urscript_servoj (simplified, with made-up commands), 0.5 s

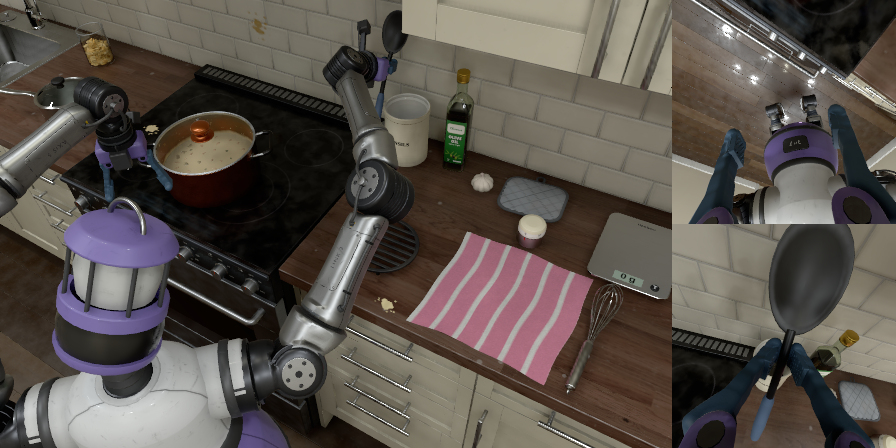R joints -39 140 35 56 -100 55 -123, 678 -603 329, 65 -62 -45, -69 -72 0, 8. L joints 148 -6 -124 57 -24 99 -131, 445 -21 297, 0 0 -100, 0 -100 0, 100. Torso joints 146. Camera -495 -273 1056, 69 -10 -72, -22 -97 -7
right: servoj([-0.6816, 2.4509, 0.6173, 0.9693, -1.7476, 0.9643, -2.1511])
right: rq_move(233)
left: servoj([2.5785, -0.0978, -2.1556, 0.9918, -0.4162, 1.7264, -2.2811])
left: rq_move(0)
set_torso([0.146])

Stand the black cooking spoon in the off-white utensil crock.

right: servoj([-0.8495, 2.4762, 0.5806, 0.7569, -2.2364, 0.6058, -1.7846])
right: rq_move(255)
left: servoj([2.5801, -0.0973, -2.1550, 0.9908, -0.4157, 1.7284, -2.2808])
set_torso([0.145])
